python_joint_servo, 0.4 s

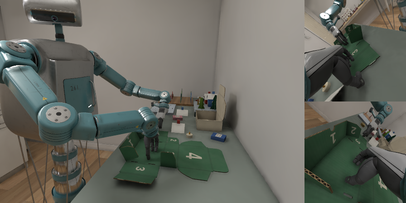R joints 55 21 -66 75 79 -58 -46, 481 -33 17, 1 0 -100, 9 100 0, 53, tips 16 11 124, 21 80 125, 4 79 125. L joints 41 39 -40 70 96 -76 -83, 470 236 12, 0 -14 -99, 0 99 -14, 27, tips 17 -18 106, 16 -76 108, 6 -44 74. Torso joints 368. Base. Camera 627 -704 412, -20 95 -23, 98 21 1
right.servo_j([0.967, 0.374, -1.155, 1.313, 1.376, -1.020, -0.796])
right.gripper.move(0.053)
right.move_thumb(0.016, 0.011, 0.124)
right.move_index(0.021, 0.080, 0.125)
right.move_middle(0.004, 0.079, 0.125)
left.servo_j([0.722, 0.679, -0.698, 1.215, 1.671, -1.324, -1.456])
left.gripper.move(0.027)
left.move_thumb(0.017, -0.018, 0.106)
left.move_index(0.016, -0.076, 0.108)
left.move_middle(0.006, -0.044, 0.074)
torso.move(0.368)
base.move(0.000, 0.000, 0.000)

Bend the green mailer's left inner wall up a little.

right.servo_j([0.946, 0.367, -1.160, 1.276, 1.379, -1.004, -0.835])
right.gripper.move(0.039)
right.move_thumb(0.015, 0.019, 0.124)
right.move_index(0.021, 0.076, 0.125)
left.servo_j([0.719, 0.640, -0.711, 1.176, 1.653, -1.303, -1.473])
left.move_thumb(0.017, -0.017, 0.106)
left.move_index(0.016, -0.077, 0.108)
left.move_middle(0.006, -0.043, 0.073)
torso.move(0.367)
